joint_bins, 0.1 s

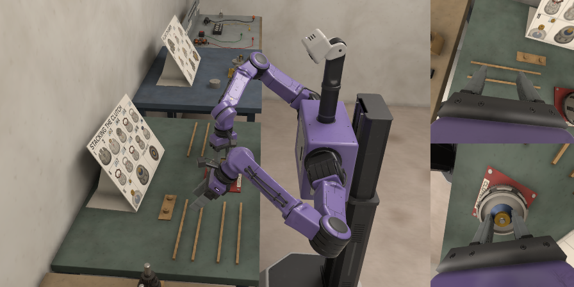R joints 125 16 70 102 95 91 -78, 419 10 90, 0 0 -100, 80 60 0, 40. L joints 154 91 47 132 50 91 16, 481 337 156, 64 -1 -77, 0 -100 0, 64. Torso joints 615. Base. Camera 332 1481 1065, 7 -85 -52, -100 -8 1

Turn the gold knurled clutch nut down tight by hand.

129 128 127 128 129 127 86 110 128 128 128 128 128 128 128 175 128 128 128 128
